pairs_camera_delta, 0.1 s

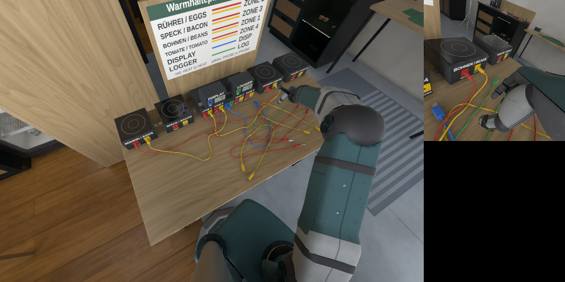R 371 -226 870, -28 22 94, 67 -66 35, 23, tips 15 21 124, 15 74 126, 6 44 74. Base. Head 47 62. Camera 1579, 0 -47 -88

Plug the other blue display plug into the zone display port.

position x=-31 y=-30 z=+26 rotation rx=+0.0 ry=-1.4 rz=-2.7 grip=+1 thumb thumb_x=+0 thumb_y=+0 thumb_z=+0 index index_x=+0 index_y=+0 index_z=+0 middle middle_x=+0 middle_y=+0 middle_z=+0 | base forward=+0 left=+0 turn_left=+0.0
